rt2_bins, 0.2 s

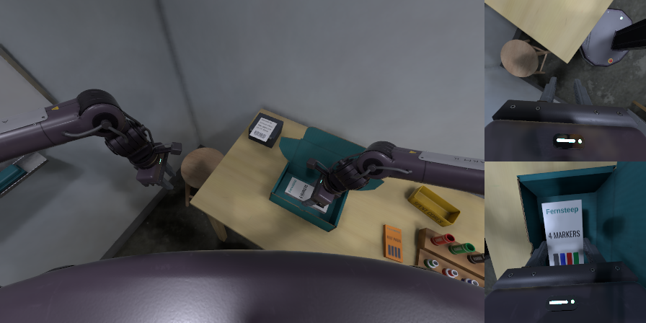R 395 -238 870, 13 22 -97, 86 -50 0, 69. L 400 224 972, 0 -16 -99, -100 -1 0, 34. Base. Head 0 58. Camera 124 0 1526, 53 0 -85, 0 -100 0

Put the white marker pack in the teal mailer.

0 129 127 107 128 129 126 104 128 128 128 128 128 128 175 128 128 128 128 128
